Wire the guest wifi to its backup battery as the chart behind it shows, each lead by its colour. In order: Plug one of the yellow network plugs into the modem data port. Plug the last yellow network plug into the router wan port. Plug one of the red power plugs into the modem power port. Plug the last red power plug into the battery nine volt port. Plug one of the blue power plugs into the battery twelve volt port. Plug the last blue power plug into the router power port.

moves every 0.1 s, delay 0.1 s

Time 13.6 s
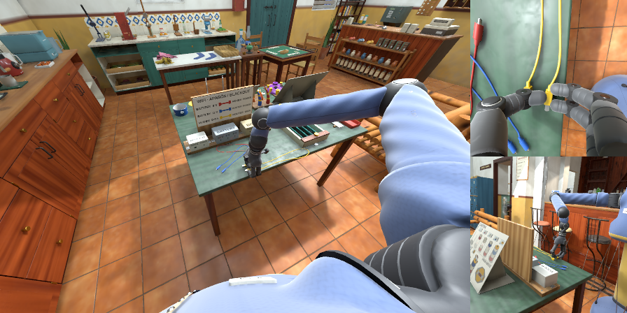C546 R519669392494598517535518408005t500485658i515512660m485514660e627553364

R499486499
hold
hold
hold
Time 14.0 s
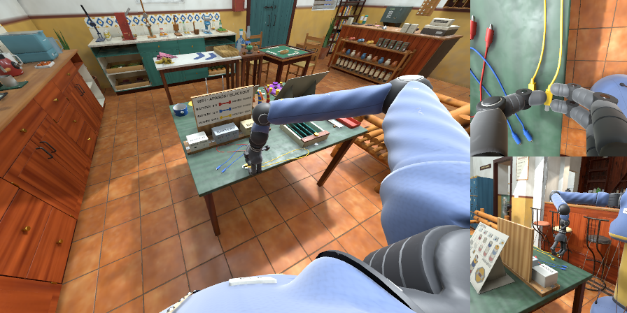C546 R519665392494598517535518408005t500485658i515512660m485514660e627551365

R495494500499501500500
R489488501499502500500
R480481503498503500500
R472477505497503499500e469470516
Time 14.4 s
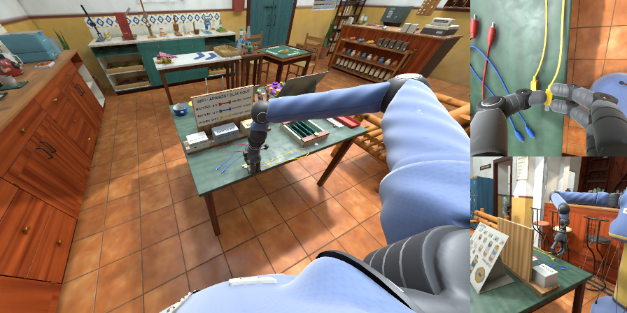C546 R516662393494599515533517407005t500485658i515512660m485514660e622549367

R463479507497504499500e458460520
R457483510497505499500e452467520
R454491511497505499500e449484520
R453499511496505499500e451497518
